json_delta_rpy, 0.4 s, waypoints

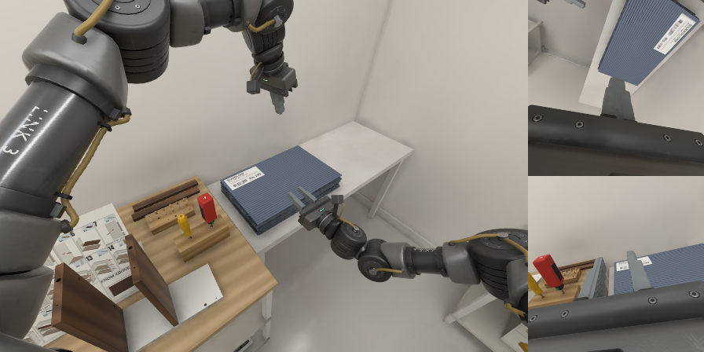R 636 21 254, 69 73 0, 73 -69 0, 32. L 717 101 498, 30 -17 -94, 50 87 0, 0. Base. Head 12 42. Camera 132 18 773, 73 16 -67, 21 -98 0

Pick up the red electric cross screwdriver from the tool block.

{"right": {"position": {"x": 0.0, "y": 0.1, "z": 0.1}}, "left": {"position": {"x": -53.8, "y": 76.2, "z": -86.2}, "rotation": {"roll": 3.8, "pitch": 5.6, "yaw": -1.4}, "grip": 0.36}, "base": {"forward": 0.1, "left": 0.0, "turn_left": 0.0}, "head": {"pan": -0.2, "tilt": 0.0}}
